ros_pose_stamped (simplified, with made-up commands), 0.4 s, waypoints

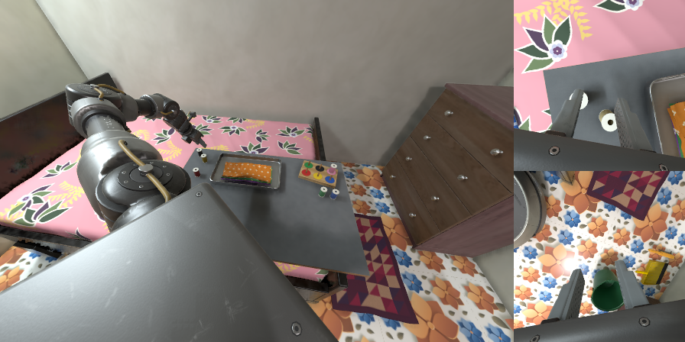R 451 -323 898, 12 -2 -99, 97 -20 12, 40. L 335 810 833, 40 13 -91, 33 -94 0, 40. Base. Head 50 47. Camera 100 62 1396, 44 53 -73, 77 -64 0
right_pose: {position: {x: 0.4514, y: -0.3233, z: 0.8983}, orientation: {x: 0.774, y: 0.630, z: 0.040, w: 0.048}}
right_gripper: {position: 0.0397}
left_pose: {position: {x: 0.3352, y: 0.8099, z: 0.8328}, orientation: {x: -0.963, y: -0.162, z: -0.212, w: 0.034}}
left_gripper: {position: 0.0403}
base: {forward: 0.0000, left: 0.0000, turn_left: 0.000}
head: {pan: 0.880, tilt: 0.818}

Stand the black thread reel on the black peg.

right_pose: {position: {x: 0.4518, y: -0.3233, z: 0.8980}, orientation: {x: 0.774, y: 0.630, z: 0.039, w: 0.048}}
left_pose: {position: {x: 0.3169, y: 0.8326, z: 0.8110}, orientation: {x: -0.961, y: -0.179, z: -0.209, w: 0.042}}
